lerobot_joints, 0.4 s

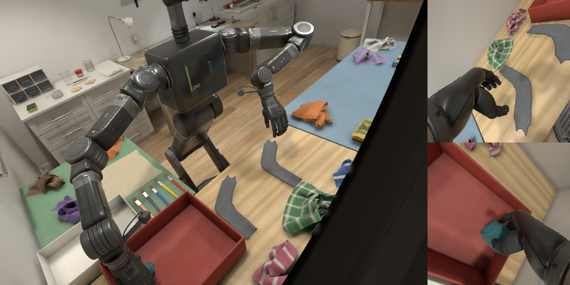R joints 48 70 -46 63 78 -80 -13, 397 -599 922, -50 -1 -87, 87 0 -50, 26, tips 17 33 124, 21 95 127, 3 53 127, -13 70 121, -28 71 109. L joints 83 50 -107 140 33 -69 78, 329 108 948, 0 1 -100, -91 42 0, 55, tips 15 -12 124, 21 -82 125, 4 -82 126, -13 -83 122, -28 -84 109. Torso joints 357. Base. Camera 843 -561 1619, -63 44 -64, 68 72 -17
{"right_j1.pos": 47.9, "right_j2.pos": 70.3, "right_j3.pos": -45.8, "right_j4.pos": 62.9, "right_j5.pos": 77.9, "right_j6.pos": -80.1, "right_j7.pos": -12.8, "right_grip.pos": 27, "right_thumb_x.pos": 16.6, "right_thumb_y.pos": 32.8, "right_thumb_z.pos": 123.6, "right_index_x.pos": 20.8, "right_index_y.pos": 95.0, "right_index_z.pos": 126.7, "right_middle_x.pos": 2.9, "right_middle_y.pos": 52.7, "right_middle_z.pos": 127.2, "right_ring_x.pos": -12.8, "right_ring_y.pos": 69.5, "right_ring_z.pos": 121.4, "right_little_x.pos": -27.6, "right_little_y.pos": 71.0, "right_little_z.pos": 109.3, "left_j1.pos": 83.3, "left_j2.pos": 50.3, "left_j3.pos": -106.7, "left_j4.pos": 140.3, "left_j5.pos": 32.9, "left_j6.pos": -68.7, "left_j7.pos": 78.0, "left_grip.pos": 57, "left_thumb_x.pos": 14.9, "left_thumb_y.pos": -11.8, "left_thumb_z.pos": 124.3, "left_index_x.pos": 21.0, "left_index_y.pos": -82.0, "left_index_z.pos": 125.4, "left_middle_x.pos": 3.7, "left_middle_y.pos": -81.7, "left_middle_z.pos": 125.6, "left_ring_x.pos": -12.9, "left_ring_y.pos": -83.1, "left_ring_z.pos": 121.9, "left_little_x.pos": -27.9, "left_little_y.pos": -84.1, "left_little_z.pos": 109.1, "t1.pos": 356.9, "forward.pos": 0.0, "left.pos": 0.0, "turn_left.pos": 0.0}

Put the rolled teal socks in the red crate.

{"right_j1.pos": 42.6, "right_j2.pos": 72.0, "right_j3.pos": -46.0, "right_j4.pos": 64.4, "right_j5.pos": 79.8, "right_j6.pos": -76.2, "right_j7.pos": -12.8, "right_grip.pos": 12, "right_thumb_x.pos": 15.7, "right_thumb_y.pos": 40.6, "right_thumb_z.pos": 121.6, "right_index_x.pos": 20.9, "right_index_y.pos": 95.6, "right_index_z.pos": 127.0, "right_middle_x.pos": 4.0, "right_middle_y.pos": 45.2, "right_middle_z.pos": 123.7, "right_ring_x.pos": -12.7, "right_ring_y.pos": 69.6, "right_ring_z.pos": 121.3, "right_little_x.pos": -28.0, "right_little_y.pos": 71.6, "right_little_z.pos": 109.4, "left_j1.pos": 83.3, "left_j2.pos": 50.3, "left_j3.pos": -106.7, "left_j4.pos": 140.3, "left_j5.pos": 32.9, "left_j6.pos": -68.7, "left_j7.pos": 78.0, "left_grip.pos": 58, "left_thumb_x.pos": 15.1, "left_thumb_y.pos": -11.5, "left_thumb_z.pos": 124.3, "left_index_x.pos": 21.0, "left_index_y.pos": -82.2, "left_index_z.pos": 125.4, "left_middle_x.pos": 3.7, "left_middle_y.pos": -81.9, "left_middle_z.pos": 125.6, "left_ring_x.pos": -12.8, "left_ring_y.pos": -83.3, "left_ring_z.pos": 122.0, "left_little_x.pos": -27.9, "left_little_y.pos": -84.3, "left_little_z.pos": 109.1, "t1.pos": 356.9, "forward.pos": 0.2, "left.pos": -0.1, "turn_left.pos": 0.0}
